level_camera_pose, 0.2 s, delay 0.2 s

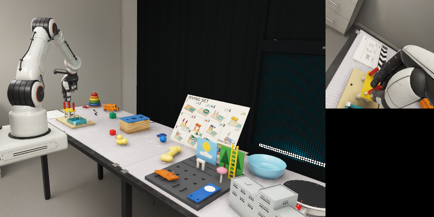R -648 413 1802, 4 100 -1, -55 3 84, 3, tips 22 52 176, 34 75 178, 9 78 178, -14 59 83, -31 58 75. Base. Camera 587, 1 25 97, 100 -3 0
R338603701504600499445503584003t500500500i500500500m500500500r500500500l500500500 B500500500

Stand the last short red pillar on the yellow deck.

R337607702503600500445501584000t500505499i499497500m500496499l501499501
